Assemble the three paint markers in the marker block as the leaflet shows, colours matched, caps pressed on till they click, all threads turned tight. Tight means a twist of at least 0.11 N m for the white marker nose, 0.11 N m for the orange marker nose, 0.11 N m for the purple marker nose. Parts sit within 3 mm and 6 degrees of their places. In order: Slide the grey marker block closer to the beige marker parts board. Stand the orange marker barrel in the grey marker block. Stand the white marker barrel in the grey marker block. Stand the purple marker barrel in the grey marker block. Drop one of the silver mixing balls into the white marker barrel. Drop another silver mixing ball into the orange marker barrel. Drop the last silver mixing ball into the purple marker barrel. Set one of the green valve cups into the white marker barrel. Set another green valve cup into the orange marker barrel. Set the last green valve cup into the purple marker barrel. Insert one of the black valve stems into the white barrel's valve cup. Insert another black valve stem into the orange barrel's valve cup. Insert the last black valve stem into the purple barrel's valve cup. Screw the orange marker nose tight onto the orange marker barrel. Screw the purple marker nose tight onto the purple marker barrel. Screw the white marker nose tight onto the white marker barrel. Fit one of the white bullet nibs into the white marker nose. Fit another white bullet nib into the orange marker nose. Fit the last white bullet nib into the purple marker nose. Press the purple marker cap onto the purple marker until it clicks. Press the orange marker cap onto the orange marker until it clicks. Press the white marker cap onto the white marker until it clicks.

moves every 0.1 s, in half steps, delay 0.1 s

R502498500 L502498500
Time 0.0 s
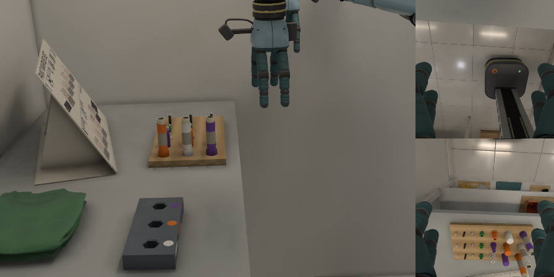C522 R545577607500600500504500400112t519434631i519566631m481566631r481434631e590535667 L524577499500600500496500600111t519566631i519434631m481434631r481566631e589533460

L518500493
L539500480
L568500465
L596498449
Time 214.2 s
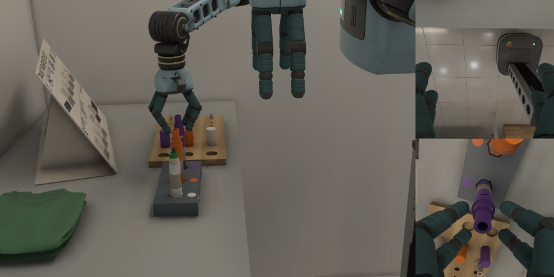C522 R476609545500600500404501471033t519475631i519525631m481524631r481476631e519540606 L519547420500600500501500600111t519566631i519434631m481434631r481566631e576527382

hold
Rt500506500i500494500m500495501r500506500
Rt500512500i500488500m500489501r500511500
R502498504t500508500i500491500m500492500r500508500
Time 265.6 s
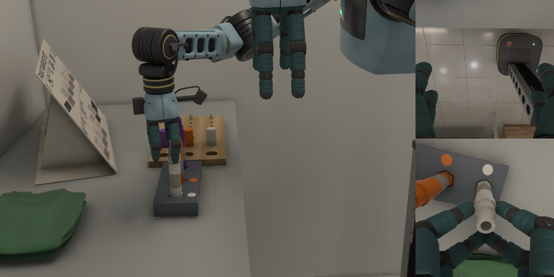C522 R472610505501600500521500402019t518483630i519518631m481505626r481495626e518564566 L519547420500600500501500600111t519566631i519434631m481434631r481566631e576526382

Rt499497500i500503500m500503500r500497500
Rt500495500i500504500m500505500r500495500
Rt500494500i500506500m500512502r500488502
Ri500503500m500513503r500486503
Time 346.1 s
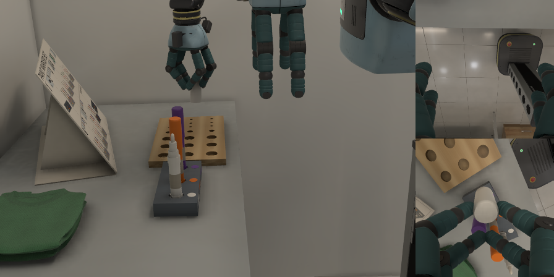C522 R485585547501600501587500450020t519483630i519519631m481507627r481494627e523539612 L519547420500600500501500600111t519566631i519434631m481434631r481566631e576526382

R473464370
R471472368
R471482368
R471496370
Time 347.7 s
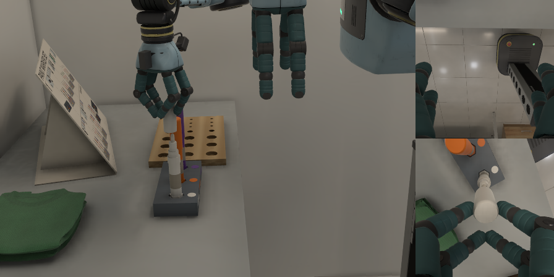C522 R474585501500600500587500450020t519483630i519519631m481507627r481494627e508537569 L519547420500600500501500600111t519566631i519434631m481434631r481566631e576526382

R503498506
hold
hold
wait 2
R503512506498500498500
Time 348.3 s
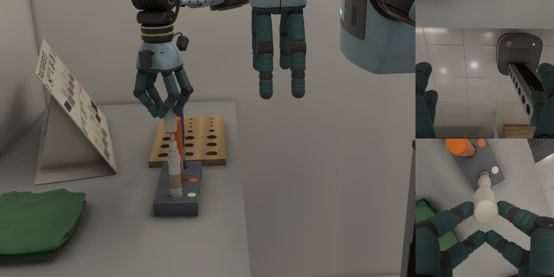C522 R474585501500600500587500450020t519483630i519519631m481507627r481494627e508537570 L519547420500600500501500600111t519566631i519434631m481434631r481566631e576526382

R503522510497500494500
R503532510
R503534510497500494500
R503538506
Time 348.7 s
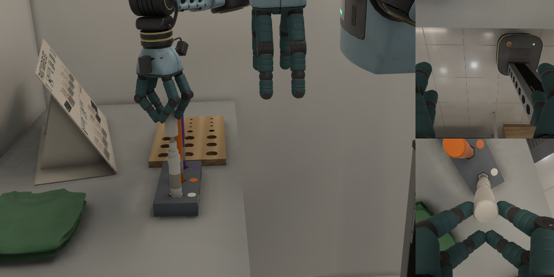C522 R474588502503600499587497450020t519483630i519519631m481507627r481494627e508539570 L519547420500600500501500600111t519566631i519434631m481434631r481566631e576526382

R502538504
R504532502t500510497i499482493
R504522502
hold
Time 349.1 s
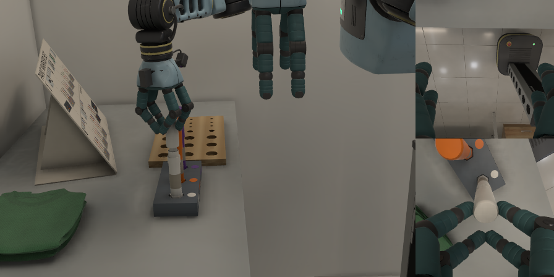C522 R474594502504600498587496450020t519483631i519519631m481507627r481494627e509542570 L519547420500600500501500600111t519566631i519434631m481434631r481566631e576526382

hold
R502500502
hold
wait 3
R502500502500500502500
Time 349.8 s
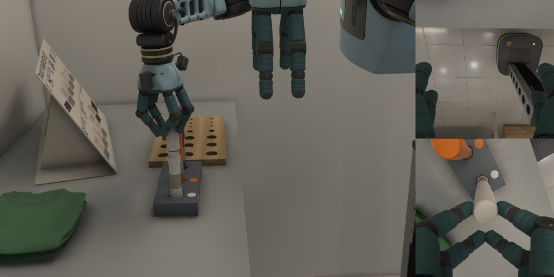C522 R474595502504600498587496450020t519483631i519519631m481507627r481494627e509542570 L519547420500600500501500600111t519566631i519434631m481434631r481566631e576526382

R502502502
R502506502498500502500
R502510502498500502500
hold
hold
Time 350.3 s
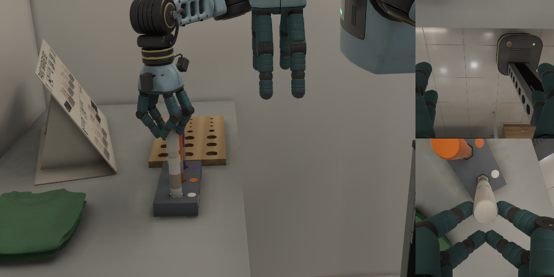C522 R474596502503600498587496450020t519483631i519519631m481507627r481494627e509543571 L519547420500600500501500600111t519566631i519434631m481434631r481566631e576526382

hold
hold
R502506504t500514495i499477491m500491496r500508496
R502512504t500524488i499464479m500478486r500521486
R502516504t500531482i499454467m500469475r500531475
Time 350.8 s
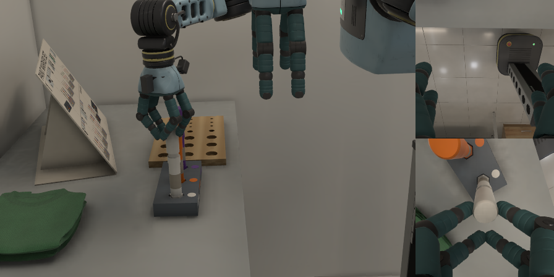C522 R474597502503600498587497450020t519483631i519519631m481507627r481494627e509543571 L519547420500600500501500600111t519566631i519434631m481434631r481566631e576526382

R502514502t500531481i499454466m500469475
R502510502t500531482i499453465m500469475r500531475
R502508502
R502510502
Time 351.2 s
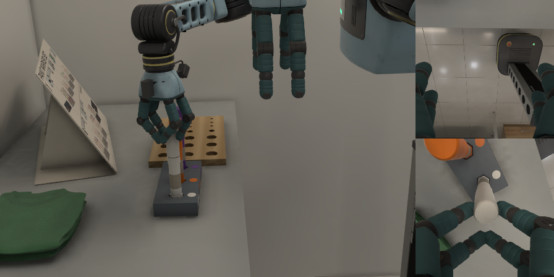C522 R474599502503600498587497450018t518484630i519518631m481505626r481496626e509544571 L519547420500600500501500600111t519566631i519434631m481434631r481566631e576526382

R502512502
hold
hold
hold
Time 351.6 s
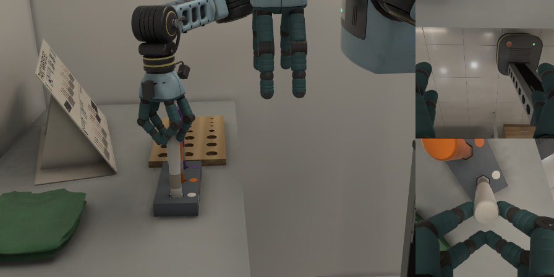C522 R474599502503600498587497450018t518484630i519518631m481505626r481496626e509544571 L519547420500600500501500600111t519566631i519434631m481434631r481566631e576526382

R500502502
R500496502
R500492502
R502490502
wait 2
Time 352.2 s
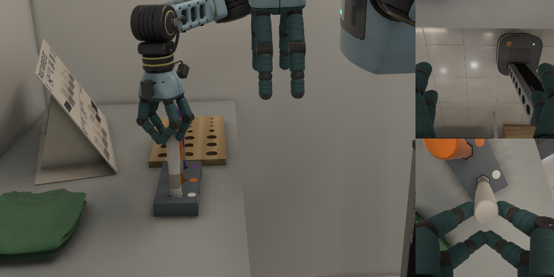C522 R474599502503600498587496450018t518484630i519518631m481505626r481496626e509544571 L519547420500600500501500600111t519566631i519434631m481434631r481566631e576526382

hold
hold
hold
R500502502
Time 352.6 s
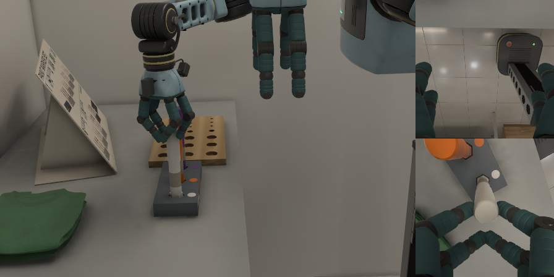C522 R474598502503600498587497450018t518484630i519518631m481505626r481496626e509544571 L519547420500600500501500600111t519566631i519434631m481434631r481566631e576526382

R502506502
R502506504
hold
hold
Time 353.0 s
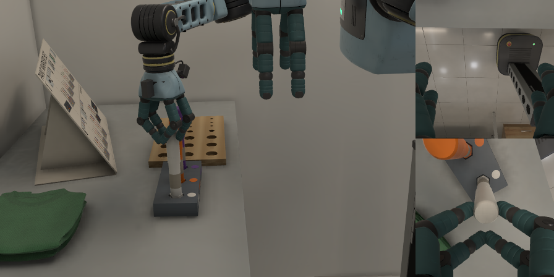C522 R474599502503600498587497450018t518484630i519518631m481505626r481496626e509544571 L519547420500600500501500600111t519566631i519434631m481434631r481566631e576526382

R502500502
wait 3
Rt500524489i499461476m500475483r500524483
Rt500508497i500485494m500491495r500509495
Rt500499500i500501500m500501500r500499500
Rt500497500i500503500m500503500r500497500
Rt500496500i500505500m500504500r500495500
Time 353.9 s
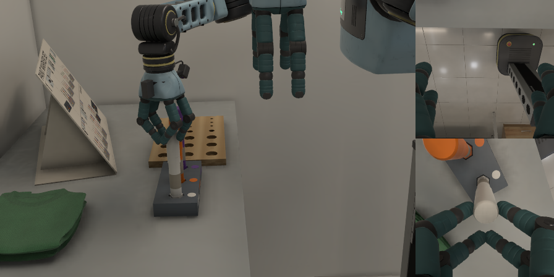C522 R474599502503600498587497450022t518482630i519520631m481507627r481494627e509544571 L519547420500600500501500600111t519566631i519434631m481434631r481566631e576526382

Rt500482500i500517500m500521503r500478503
Rt500480501i500518500m500525504r500474504
Rt500487501i500512500m500523503r500477504
Rm500514501r500486501
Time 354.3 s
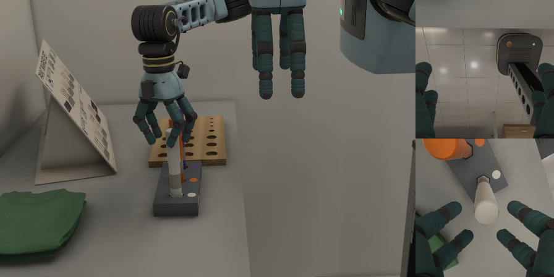C522 R474599502503600498587497450054t518464631i519535631m481526630r481474630e509544571 L519547420500600500501500600111t519566631i519434631m481434631r481566631e576526382

Rr500492501
R502496502m500504500r500496500
R502484502
R502466502
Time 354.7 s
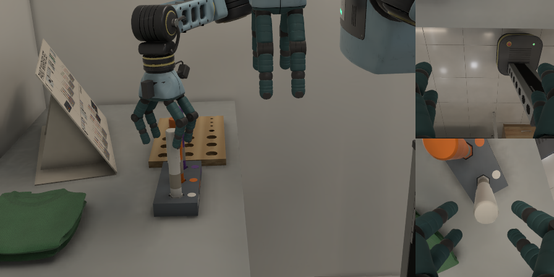C522 R474599502503600498587497450058t518463631i519537631m481536631r481464631e509544571 L519547420500600500501500600111t519566631i519434631m481434631r481566631e576526382

R508442503r500499500
R516420502502500502500
R532404503
R545394504504500502500
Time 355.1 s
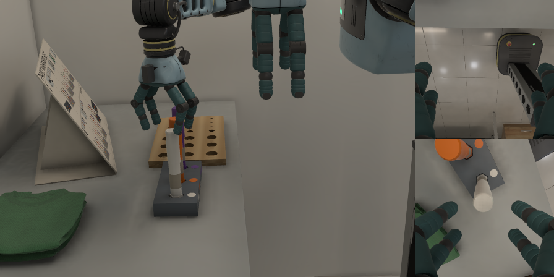C522 R475590502502600498587497450058t518463631i519537631m481537631r481463631e509541572 L519547420500600500501500600111t519566631i519434631m481434631r481566631e576526382

R555400505504500502500
R555414505e495454509
R549440503502500502500e497460512
R537462504e497462506
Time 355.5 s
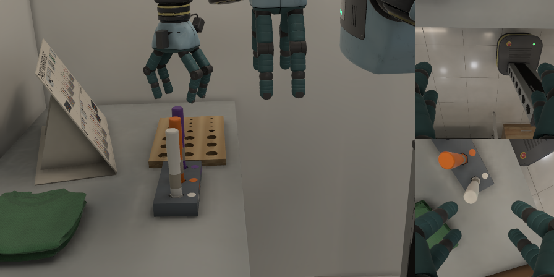C522 R483575502500600499587499450058t518463631i519537631m481537631r481463631e508534574 L519547420500600500501500600111t519566631i519434631m481434631r481566631e576526382

R524482504
hold
hold
hold
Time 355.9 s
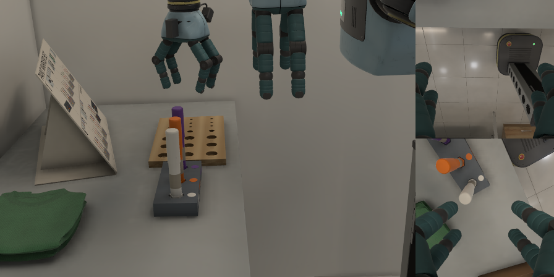C522 R486572502500600500587500450058t518463631i519537631m481537631r481463631e507530575 L519547420500600500501500600111t519566631i519434631m481434631r481566631e575527382

hold
hold
hold
hold
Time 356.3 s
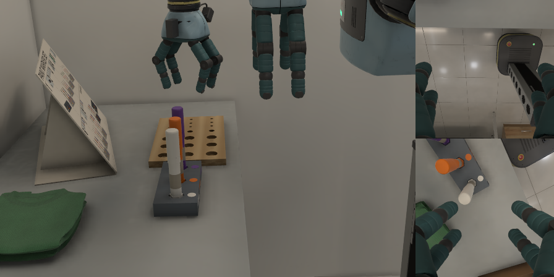C522 R486572502500600500587500450058t518463631i519537631m481537631r481463631e507530575 L519547420500600500501500600111t519566631i519434631m481434631r481566631e575527382

hold
hold
hold
hold
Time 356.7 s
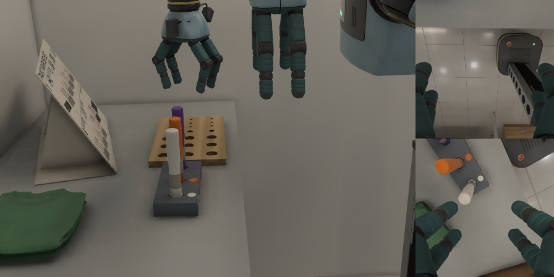C522 R486572502500600500587500450058t518463631i519537631m481537631r481463631e507530575 L519547420500600500501500600111t519566631i519434631m481434631r481566631e575527382

done
